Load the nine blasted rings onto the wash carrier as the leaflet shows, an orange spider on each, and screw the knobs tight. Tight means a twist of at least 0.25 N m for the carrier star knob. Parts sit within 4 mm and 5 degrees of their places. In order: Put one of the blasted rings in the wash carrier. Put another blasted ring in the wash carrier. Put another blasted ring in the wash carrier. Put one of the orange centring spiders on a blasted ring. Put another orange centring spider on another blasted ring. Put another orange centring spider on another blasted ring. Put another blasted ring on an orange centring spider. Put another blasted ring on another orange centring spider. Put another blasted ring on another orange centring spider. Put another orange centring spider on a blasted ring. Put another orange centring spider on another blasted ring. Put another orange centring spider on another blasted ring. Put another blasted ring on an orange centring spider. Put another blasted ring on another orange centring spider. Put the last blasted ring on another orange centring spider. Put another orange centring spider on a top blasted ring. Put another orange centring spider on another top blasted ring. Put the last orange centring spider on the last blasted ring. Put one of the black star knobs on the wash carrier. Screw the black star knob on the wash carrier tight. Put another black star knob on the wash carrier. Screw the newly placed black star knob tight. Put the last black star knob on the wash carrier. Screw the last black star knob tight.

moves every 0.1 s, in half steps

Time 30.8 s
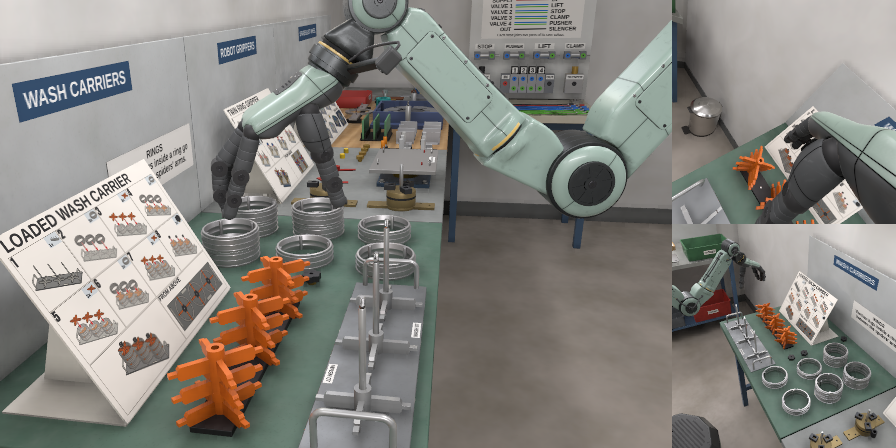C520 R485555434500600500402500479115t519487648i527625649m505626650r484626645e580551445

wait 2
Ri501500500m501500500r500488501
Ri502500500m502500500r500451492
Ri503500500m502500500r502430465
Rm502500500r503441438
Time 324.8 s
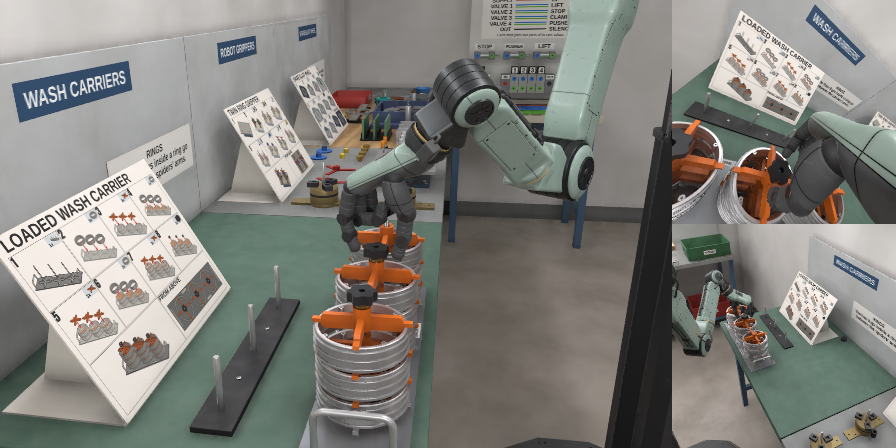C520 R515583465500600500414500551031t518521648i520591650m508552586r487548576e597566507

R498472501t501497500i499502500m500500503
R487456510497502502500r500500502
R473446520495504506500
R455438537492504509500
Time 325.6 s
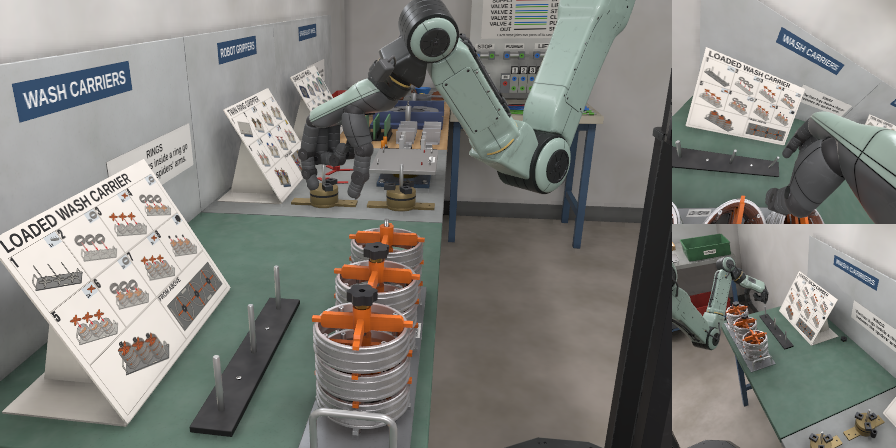C520 R498560478490599489418498557035t519518648i519593650m508552589r487549579e584562506

R429444556488508514500
R429446559488508514500
R428448557486508515500
R428450557486508515500
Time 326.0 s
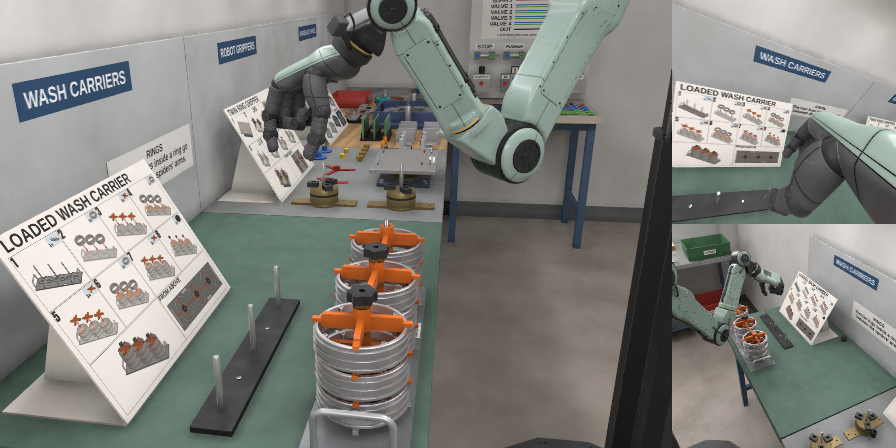C520 R481548490479596480422496562035t519518648i519593650m508552590r487549579e574558510

R428450557485508514500
R426450558485508514500
R425454559486508515500
R425456559486510515500
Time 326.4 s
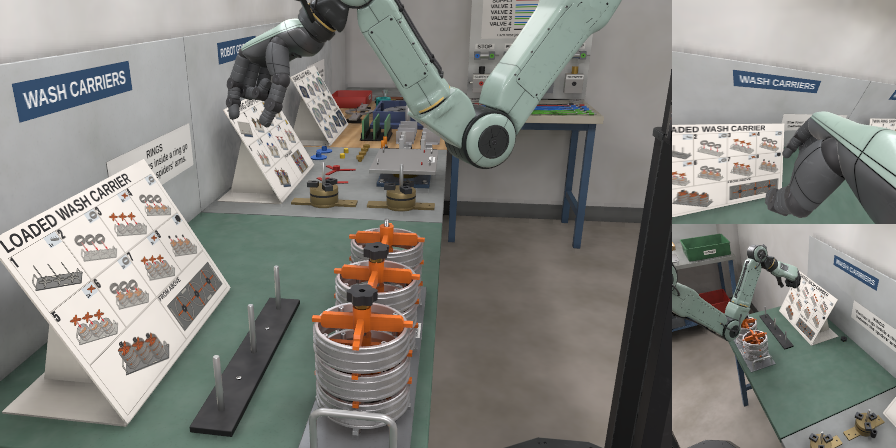C520 R464537503468590471426495567035t519518648i519593650m508552590r487549579e563553516

R426456558486510515500
R425458559486508515500
R425462559486508515500
R426466558486510515500
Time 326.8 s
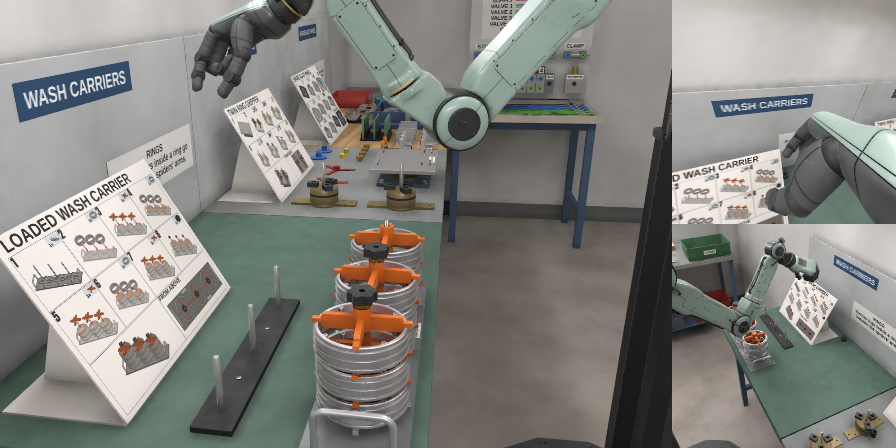C520 R447527516457583465431495572035t519518648i519593650m508552590r487549579e554546524

R428472554486508515500
R439484546487506512500
R452494536490506510500
R470504523493506508500
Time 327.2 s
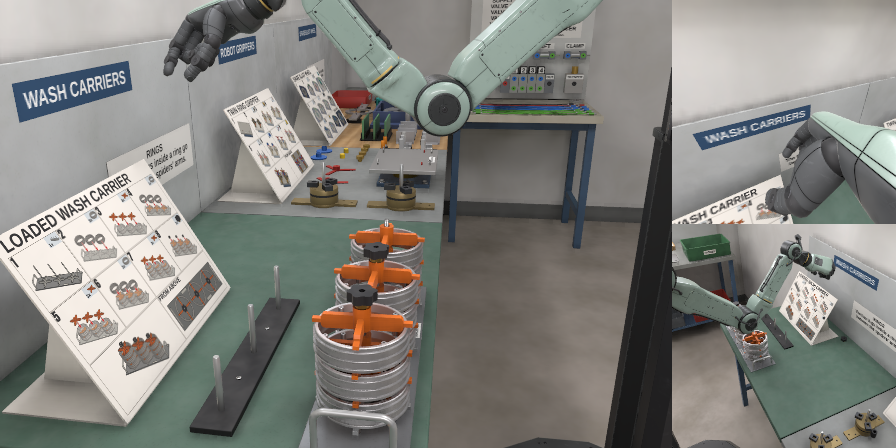C520 R433523526449576460435496576035t519518648i519593650m508552590r487549579e548542530

R486510511
R496512501
hold
hold
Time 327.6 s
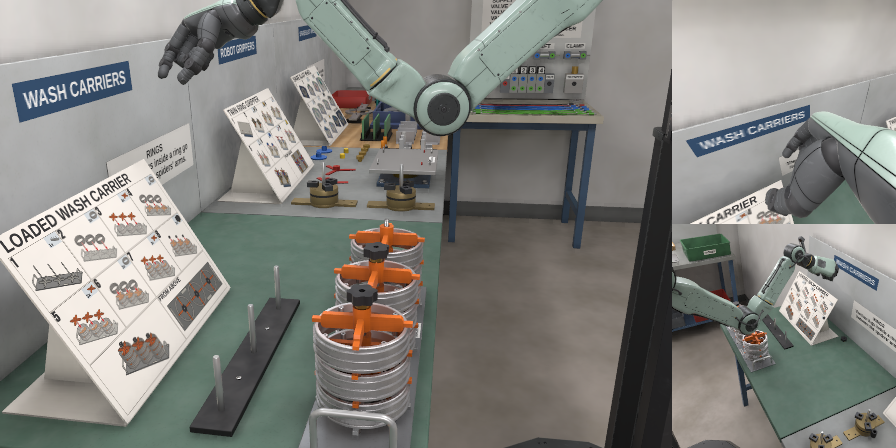C520 R431525528447574459436496577035t519518648i519593650m508552590r487549579e549542531

hold
hold
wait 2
R500498497
hold
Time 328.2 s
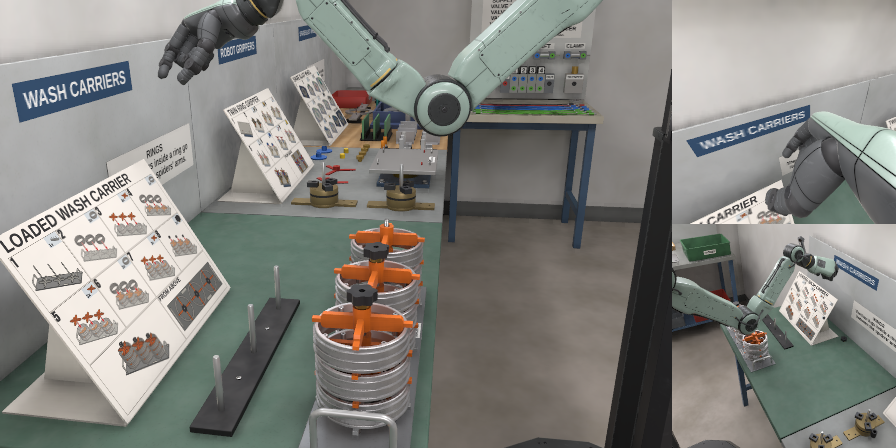C520 R431524527447574459436496577035t519518648i519593650m508552590r487549579e549542531

R500500500
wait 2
R500502500
R500510500e502512499
R500522500e500524500
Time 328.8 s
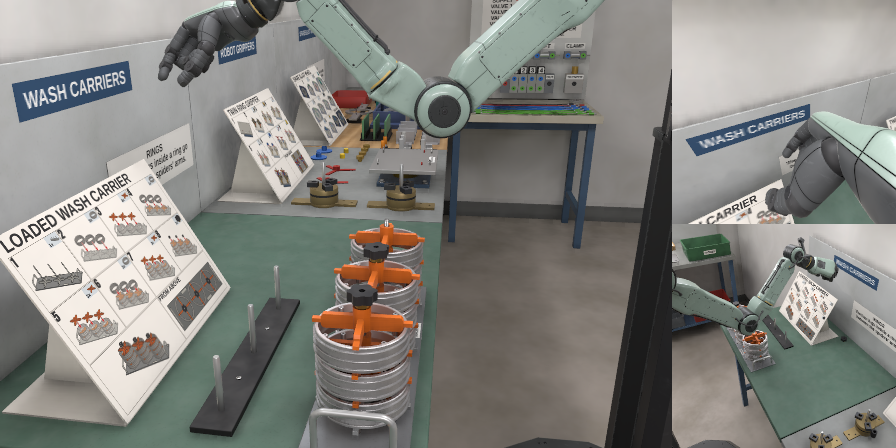C520 R431526527447574459436496577035t519518648i519593650m508552590r487549579e549543531

R500532500e500534500
R500540500e503540500
R500550500e507546500
R500548500e504544499
